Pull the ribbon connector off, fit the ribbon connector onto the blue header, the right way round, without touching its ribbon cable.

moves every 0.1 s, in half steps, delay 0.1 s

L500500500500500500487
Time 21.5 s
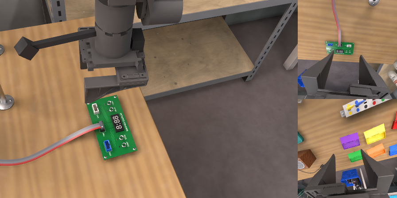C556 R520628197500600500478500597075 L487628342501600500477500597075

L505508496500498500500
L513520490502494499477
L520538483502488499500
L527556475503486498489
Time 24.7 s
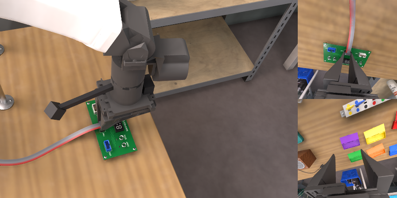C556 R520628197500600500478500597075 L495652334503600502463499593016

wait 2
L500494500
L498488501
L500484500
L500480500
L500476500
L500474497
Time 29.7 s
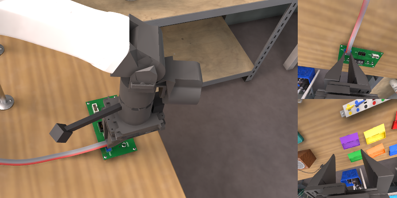C556 R520628197500600500478500597075 L499651323503600502462500593016

L499518498
L499520498
L500524500
L500524500
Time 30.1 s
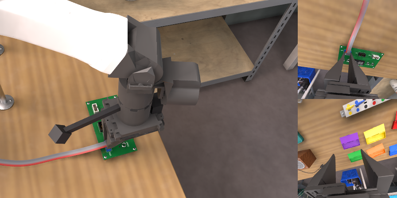C556 R520628197500600500478500597075 L499652323504600502462500593016

L502522499
L502522499
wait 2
L502520499
L502512499
L502504499
L502500499
L502496499
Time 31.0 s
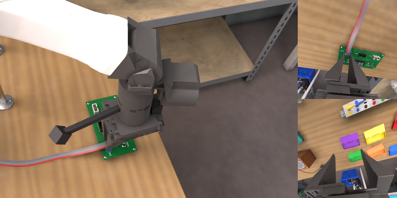C556 R520628197500600500478500597075 L499653323503600502462500593016

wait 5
L500500500
hold
hold
hold
L500500500500500500514
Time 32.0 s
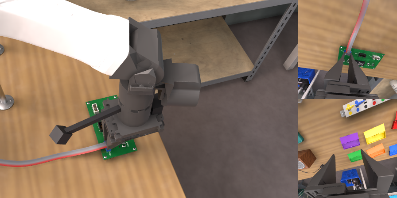C556 R520628197500600500478500597075 L499652324503600502462500593016

hold
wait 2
L499496498
L499486498
L499470498500500500515
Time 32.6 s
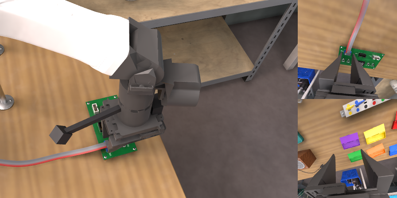C556 R520628197500600500478500597075 L499652323503600502462500593030

L494452499
L486440501500498500540
L472430503500498500530
L464432502
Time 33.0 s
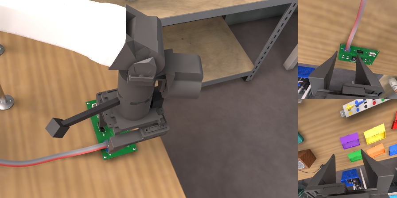C556 R520628197500600500478500597075 L498645324503600502462499593068

L458440501
L464456502
L477476502
hold
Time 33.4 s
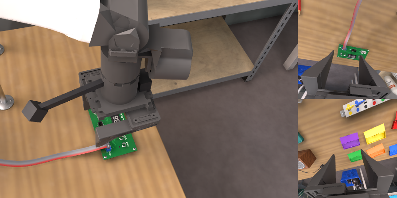C556 R520628197500600500478500597075 L491634324503600502462500592075

hold
hold
hold
hold
